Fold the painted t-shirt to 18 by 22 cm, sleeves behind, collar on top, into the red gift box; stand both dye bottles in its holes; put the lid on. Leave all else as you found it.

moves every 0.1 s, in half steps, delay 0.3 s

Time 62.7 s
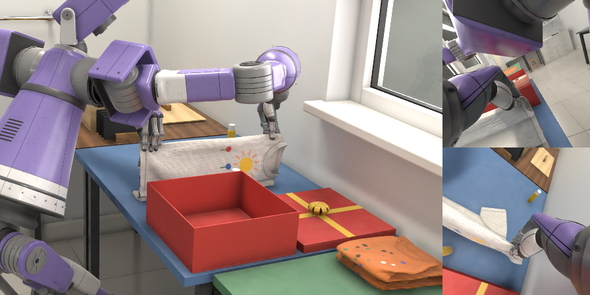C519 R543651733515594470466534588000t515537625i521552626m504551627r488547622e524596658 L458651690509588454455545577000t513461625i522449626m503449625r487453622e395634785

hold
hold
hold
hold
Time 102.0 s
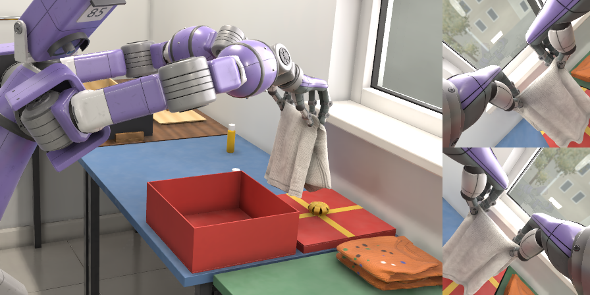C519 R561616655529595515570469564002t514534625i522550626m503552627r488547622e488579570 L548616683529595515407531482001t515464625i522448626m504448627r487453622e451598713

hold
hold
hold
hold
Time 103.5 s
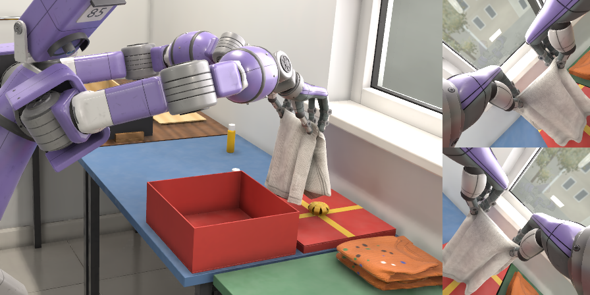C519 R561620655528595514570470564002t514534625i522550626m503552627r488547622e489580570 L548620683528595514406530482001t515464625i522448626m504448627r487453622e451599714

R480518488 L478520490
R480518488 L478518490
R478518486 L476518490
R476518486498500502500 L474518488498500502500
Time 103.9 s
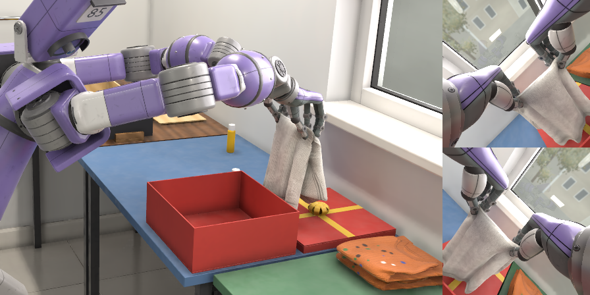C519 R558623654528595514570470564002t514534625i522550626m503552627r488547622e488581567 L544623681528595514406530482001t515464625i522448626m504448627r487453622e450602717

R472514486e492510474 L472516486
R472512484498500502500 L470514486
R470514482 L468512486500500504500
R468512482498500504500 L466512486
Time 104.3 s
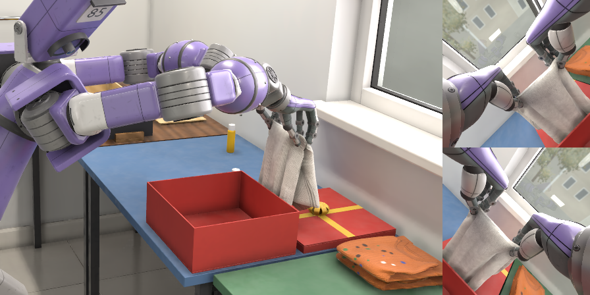C519 R553627651527595514571470564002t514534625i522550626m503552627r488547622e486582562 L539627678528595514406530481001t515464625i522448626m504448627r487453622e449604719

R466512482 L466512484498500504500
R466512482 L466514484e494500510
R466514480498500504500 L466514484498500504500
R464514480 L464514482498500504500
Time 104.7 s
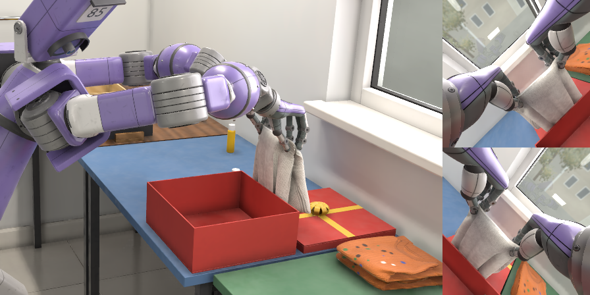C519 R547630648526596513571472565002t514534625i522550626m503552627r488547622e484583557 L533630675526596513406529481001t515464625i522448626m504448627r487453622e448606721

R464516482498500504500 L464516482498500506500
R466516482498500504500 L464516484
R466516482498500504500 L464516484498500504500
R466518482498500504500 L464518484498500506500
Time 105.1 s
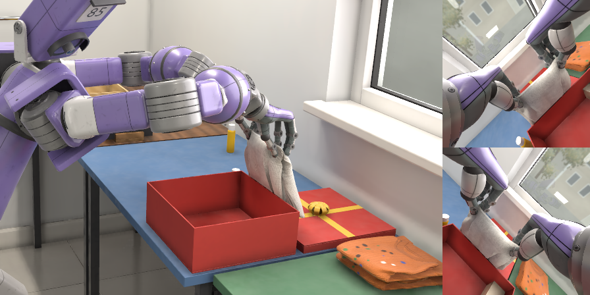C519 R539633644524596512571474565002t514534625i522550626m503552627r488547622e482585552 L525633671524596512405526481001t515464625i522448626m504448627r487453622e447606722

R466518482498500504500 L466518482498500506500
R468518482498500504500 L470518484498500504500
R468520482498500506500 L470518484498500504500e500504500
R470520484496500506500 L470520486498500506500
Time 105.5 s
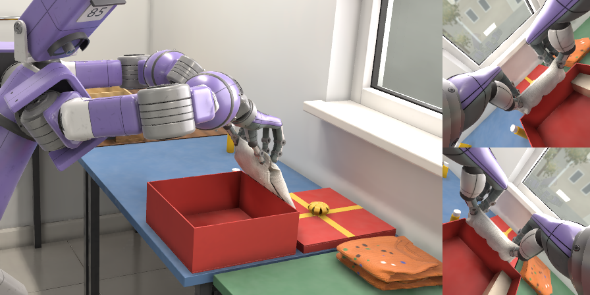C519 R532636640522597511572477565002t514534625i522550626m503552627r488547622e479587548 L518636668521597511405523481001t515464625i522448626m504448627r487453622e446609723

R472520486 L472520488498500506500
R474522486498500504500 L474524488498500506500
R476524486498500506500 L474524488498500506500
R476526486496500506500 L476524488498500506500
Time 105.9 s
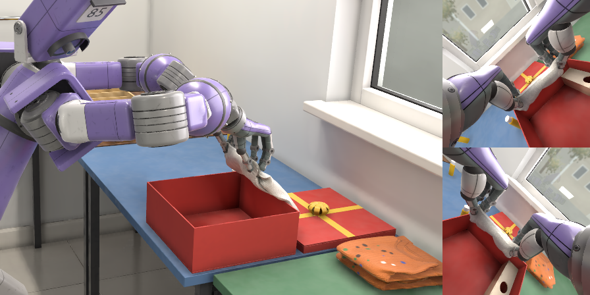C519 R525640637518598509573480566002t514534625i522550626m503552627r488547622e477589544 L512640664518598509404520480001t515464625i522448626m504448627r487453622e446610723

R478526488496500506500 L478524490498500504500
R478526488e496520492 L478524490498500504500
R480524490498500504500 L480524492496500504500
R482524490498500506500 L482524492498500506500
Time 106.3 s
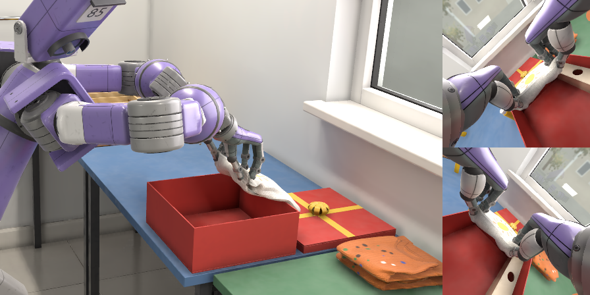C519 R520645634515599507574484566002t514534625i522550626m503552627r488547622e476591542 L506645662515599508403516480001t515464625i522448626m504448627r487453622e446614723

R484522492 L484524492498500506500
R484522490498500504500 L484522492
R486522490498500504500 L486522494498500504500e498506502
R488520492498500504500 L488518496
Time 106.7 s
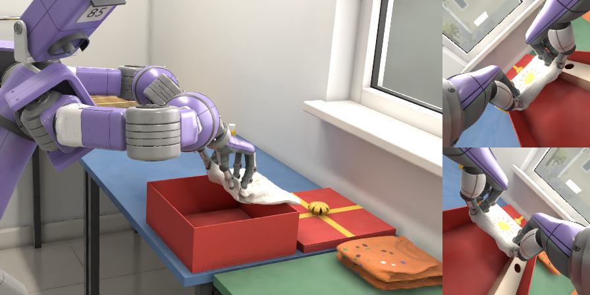C519 R516650633512599506574487566002t514534625i522550626m503552627r488547622e475594540 L502650660512599506403513480001t515464625i521448626m504448627r487453622e446617723

R492512496 L494510498
R498506498
hold
hold
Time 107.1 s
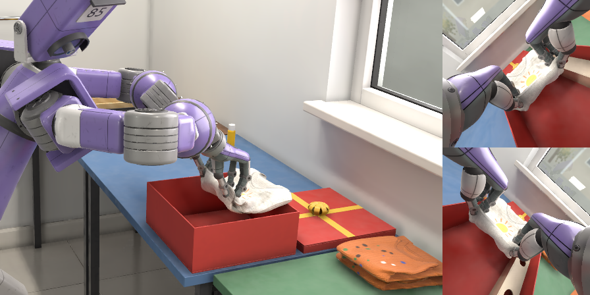C519 R513655631509599505574490566002t514534625i522550626m503552626r488547622e474595539 L499655658510599505403511480001t515464625i521448626m504448627r487453622e446618723

hold
hold
hold
hold
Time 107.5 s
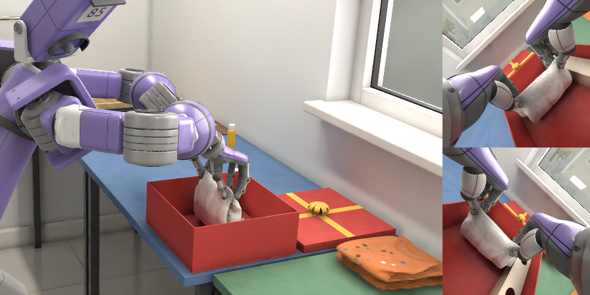C519 R513655631509599505574490566002t514534625i522550625m503552627r488547622e474595539 L499655658510599505403510480001t515464625i521448626m504448627r487453622e446618723

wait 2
R498504498 L496504500500500502500
R494508498498500502500 L492508498
R490512496498500504500 L490512496498500504500
R490514496498500504500 L490514496
R488516494498500504500 L490514496498500504500
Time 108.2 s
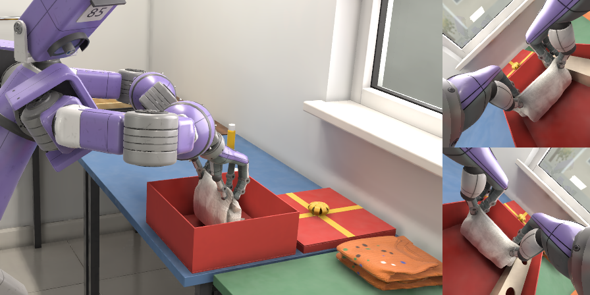C519 R512656631509599505574490566002t514534625i522550625m503552627r488547622e474596539 L498656658509600505403510480001t515464625i521448626m504448627r487453622e446619723

R486516494498500504500 L488516496498500504500
R486518494498500504500 L488518494498500506500
R486520494496500506500 L486520494498500506500
R486520492496500506500 L486520494496500506500
